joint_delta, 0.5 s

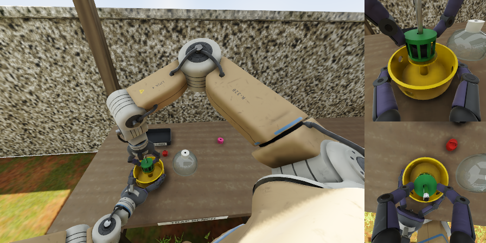R joints 118 8 -121 98 -66 11 -63, 435 -157 103, 18 -10 -98, -50 -87 0, 44, tips 0 -31 145, 0 30 146. L joints 81 -10 -147 83 37 -42 -172, 426 -152 37, 55 -78 -29, -82 -58 0, 126, tips 0 67 147, 0 -75 146. Torso joints 456. Base. Head -41 35. Camera 93 -59 542, 62 -54 -58, -66 -75 0

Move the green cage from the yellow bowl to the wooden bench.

R606509546476437617456485t500511497i500484496 L500500500500500500500485t500483503i500525507
